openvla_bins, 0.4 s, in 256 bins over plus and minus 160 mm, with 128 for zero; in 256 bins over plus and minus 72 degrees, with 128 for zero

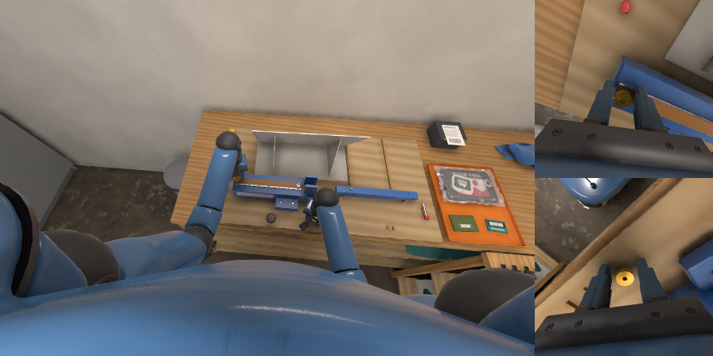R 186 171 908, 0 46 89, -82 -51 27, 39. L -123 -7 909, 0 46 89, 99 -15 8, 32. Base. Camera 1711, 0 -46 -89

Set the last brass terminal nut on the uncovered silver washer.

128 129 128 128 127 128 1 128 128 128 128 128 128 88 128 128 128
